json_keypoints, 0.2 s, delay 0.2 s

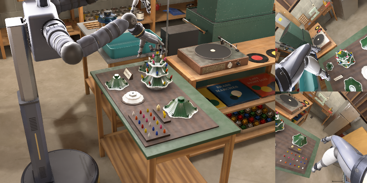R 482 -438 1279, 4 3 -100, 100 -4 4, 96, tips 15 -12 123, 23 106 124, 6 106 125, -10 40 66, -21 39 59. L 629 81 1309, 0 0 -100, -100 0 0, 96, tips 15 12 123, 21 -106 124, 4 -106 125, -13 -107 122, -28 -104 102. Base. Camera -142 -1928 2037, 30 80 -52, 94 -35 -1
{"right": {"points": [477.2, -441.1, 1399.0, 424.4, -435.4, 1276.7, 540.2, -440.0, 1281.6], "thumb": [15.1, -12.3, 123.0], "index": [23.2, 105.5, 124.3], "middle": [6.1, 106.3, 125.3], "ring": [-10.1, 40.2, 65.9], "little": [-21.4, 39.3, 59.5]}, "left": {"points": [629.0, 81.3, 1428.5, 570.9, 81.3, 1308.6, 686.9, 81.3, 1308.5], "thumb": [15.1, 12.0, 123.1], "index": [21.1, -105.7, 124.2], "middle": [4.0, -106.2, 125.3], "ring": [-12.5, -106.9, 121.5], "little": [-28.1, -104.4, 102.2]}, "base": [0.0, 0.0, 0.000]}

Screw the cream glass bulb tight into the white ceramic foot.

{"right": {"points": [497.4, -460.5, 1342.2, 445.0, -452.2, 1220.0, 560.9, -455.0, 1225.2], "thumb": [14.9, -12.0, 123.1], "index": [23.1, 105.6, 124.2], "ring": [-10.2, 40.4, 65.7], "little": [-21.1, 39.2, 59.3]}, "left": {"points": [629.3, 81.6, 1428.4, 571.2, 81.5, 1308.4, 687.2, 81.6, 1308.3]}, "base": [0.0, 0.0, 0.001]}
